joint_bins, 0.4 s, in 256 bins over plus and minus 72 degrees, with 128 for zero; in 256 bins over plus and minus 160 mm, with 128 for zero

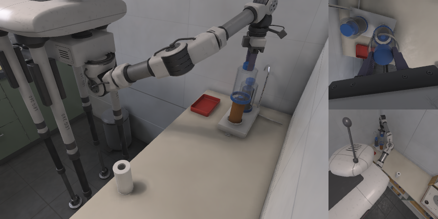R joints -4 113 -78 56 -77 112 -140, 740 341 327, 0 0 -100, 41 -91 0, 43. Torso joints 606. Base. Camera 872 -501 658, -44 69 -58, 84 54 0

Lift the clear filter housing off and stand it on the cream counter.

130 136 122 115 133 131 114 77 128 128 128 128
